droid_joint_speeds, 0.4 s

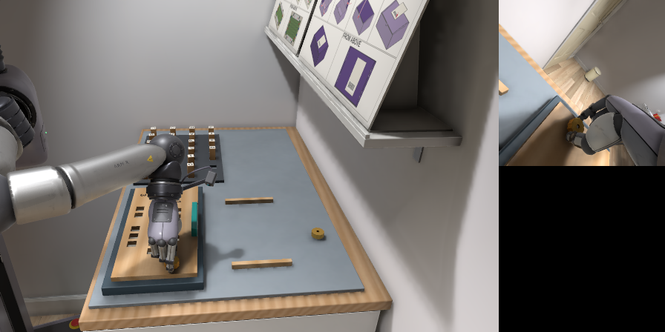R joints 107 92 70 120 -118 -114 132, 337 -424 52, 0 0 -100, -34 -94 0, 11, tips 13 23 104, 13 55 105, 6 38 53, -8 36 47. Torso joints 755. Base. Camera 251 -995 552, 34 82 -47, 93 -37 3

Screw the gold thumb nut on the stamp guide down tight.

[0.01, 0.00, 0.00, -0.01, 0.01, 0.00, 0.00, 1.00, 0.000, -0.010, 0.009, -0.003, 0.010, 0.009, 0.000, 0.000, 0.000, 0.000, 0.000, 0.000, 0.000, 0.000, 0.000, 0.000]
